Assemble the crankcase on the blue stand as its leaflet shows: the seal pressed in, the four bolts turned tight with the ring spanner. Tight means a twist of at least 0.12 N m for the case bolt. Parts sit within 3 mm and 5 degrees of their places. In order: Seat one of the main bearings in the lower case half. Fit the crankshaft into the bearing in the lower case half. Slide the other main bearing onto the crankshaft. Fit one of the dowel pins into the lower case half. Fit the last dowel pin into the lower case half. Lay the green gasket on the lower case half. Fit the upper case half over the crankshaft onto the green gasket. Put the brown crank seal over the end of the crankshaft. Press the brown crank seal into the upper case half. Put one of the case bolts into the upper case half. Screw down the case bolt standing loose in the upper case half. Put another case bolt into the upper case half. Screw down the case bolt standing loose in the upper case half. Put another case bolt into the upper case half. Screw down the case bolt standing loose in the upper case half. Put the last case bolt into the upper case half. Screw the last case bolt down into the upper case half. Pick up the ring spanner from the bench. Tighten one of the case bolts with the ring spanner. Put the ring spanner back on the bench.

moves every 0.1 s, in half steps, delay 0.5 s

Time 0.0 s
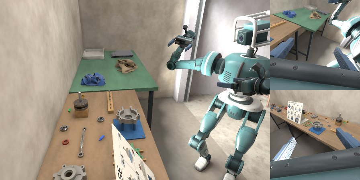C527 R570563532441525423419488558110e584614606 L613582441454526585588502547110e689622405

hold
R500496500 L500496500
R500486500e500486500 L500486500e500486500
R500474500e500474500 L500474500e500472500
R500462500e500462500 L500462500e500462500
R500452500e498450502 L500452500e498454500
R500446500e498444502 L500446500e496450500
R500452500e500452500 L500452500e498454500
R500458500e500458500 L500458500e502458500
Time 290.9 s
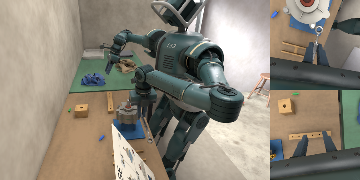C527 R457601513461591489472500596040e484556594 L510615414497599511597500524011e564562354

L500504500
hold
hold
L500502500
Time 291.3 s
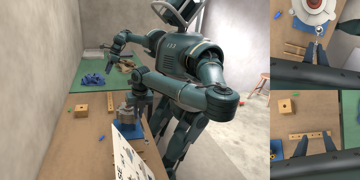C527 R457601513461591489472500596040e484556594 L507616413497599511597500524011e562562354

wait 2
L499500502
L499500504
L500500504
L502500505
hold
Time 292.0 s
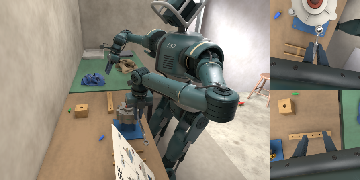C527 R457601513461591489472500596040e484556594 L507617413497599512597500524011e562562354

L499500504
L497500503
L495500502
L497500501
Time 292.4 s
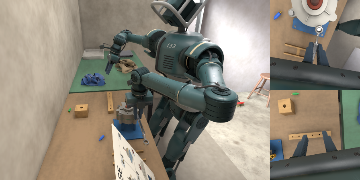C527 R457601513461591489472500596040e484556594 L507617414497599511597500524011e561562354

L499500502
hold
hold
L501498503492500499500
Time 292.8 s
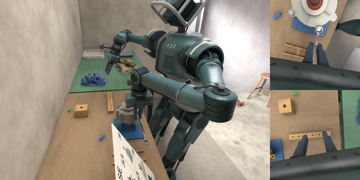C527 R457601513461591489472500596040e484556594 L507617414497599511597500524011e561562354

L499496502484500496500
L497496501484504496500
L496496500486510497500
L494498500492520499500
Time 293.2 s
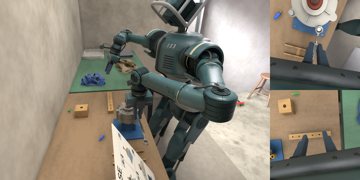C527 R457601513461591489472500596040e484556594 L506617414497599511597500524011e561562354

L489500500496528500500
L487500499500532500500
L487500501500534500500
L487500501500534500500
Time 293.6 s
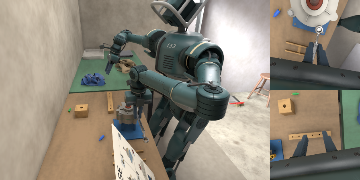C527 R457601513461591489472500596040e484556594 L506617414500600502598500522011e556562356

L487500501500534500500
L488500504500534500500
L488500504500536500500
L488500504502536501500e492496503
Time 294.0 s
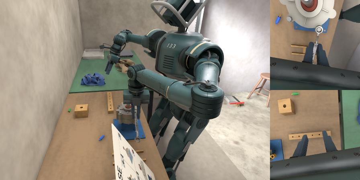C527 R457601513461591489472500596040e484556594 L504617414500600499600500502011e553561357

L490500504502532501500e492494503
L494500504500520500500e496496500
L497500501500508500500
L499500502
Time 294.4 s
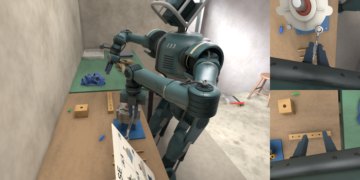C527 R457601513461591489472500596040e484556594 L501617414500600499597500477011e551561357

hold
hold
L502500501502496501500
L504500500502490501500
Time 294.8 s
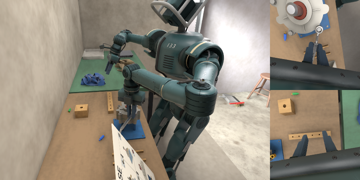C527 R457601513461591489472500596040e484556594 L500617414500600499592500460011e549561358

L504494500500490500500
L503488499500494500500
L500480500505498498500
L500470500510498496500
L496442500515500495500
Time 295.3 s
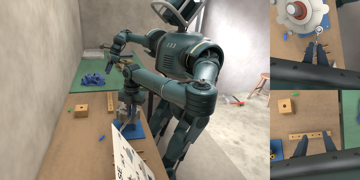C527 R457601513461591489472500596040e484556594 L500617414500600500592500462011e549561358

L488420508515504495500
L470434527510516496500
L452466543503530497500
L440488551500538500500e420486543
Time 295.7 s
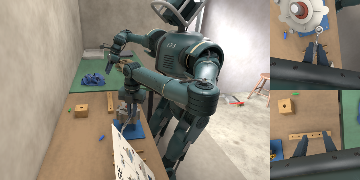C527 R457601513461591489472500596040e484556594 L500614414501600502594500465011e550560358

L437496554499538502500
L436500556499538502500
L436500556500538500500
L439504555500538500500
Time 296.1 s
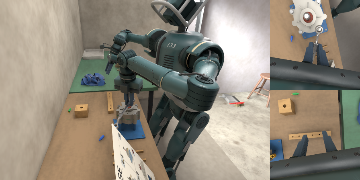C527 R457601513461591489472500596040e484556594 L496601418505599511591500458011e548556358

L443512550499536502500
L455536536499526502500
L470560520499514502500
L486566507
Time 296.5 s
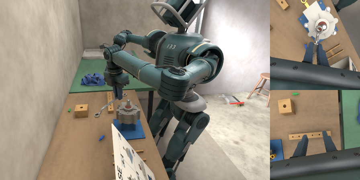C527 R457601513461591489472500596040e484557594 L483600430508599509575500434011e531554368

L496556500
L501532498
hold
L500500500500500500500
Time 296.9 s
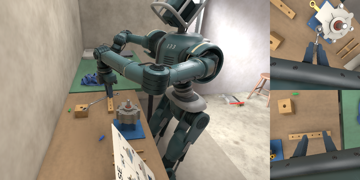C527 R457601513461591489472500596040e484557594 L472605439510599507559500419011e519556380

hold
L501500498
L506500491501500498500
L509504484
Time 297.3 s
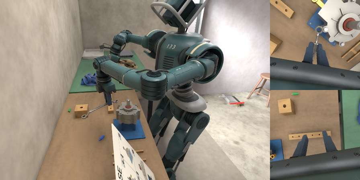C527 R457601513461591489472500596040e484557594 L471615439509599507558500419011e518561381

L511506483
L511508483
L509506489
L505506493
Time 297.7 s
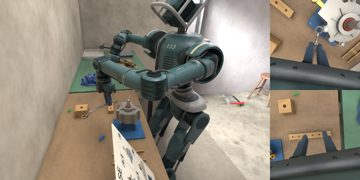C527 R457601513461591489472500596040e484557594 L471615439509599507558500419011e518562381

L503506499
hold
L500502500
hold
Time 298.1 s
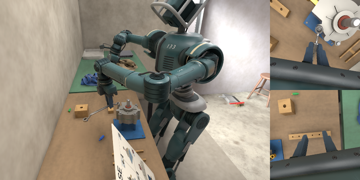C527 R457601513461591489472500596040e484557594 L473616435510599507558500419011e520562379

hold
L502500501
L503500503
L506500502
L504500500
L503500499
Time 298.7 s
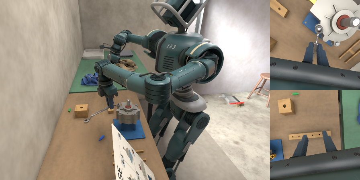C527 R457601513461591489472500596040e484557594 L474617435510599507558500419011e521563378

L501502503500500500500
L500502504
L500502506
L499502502
